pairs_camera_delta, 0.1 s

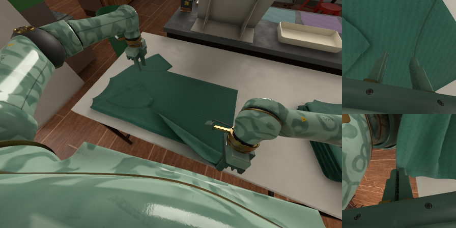R 163 170 378, -14 77 63, 32 -56 76, 3. L -160 -258 616, 1 46 89, 35 -83 43, 40. Base. Head 15 62. Camera 490, 0 -47 -88

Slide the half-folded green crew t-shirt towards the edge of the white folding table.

R: position x=+4 y=-4 z=+4 grip=+3 | head pan=-0.1 tilt=+0.0
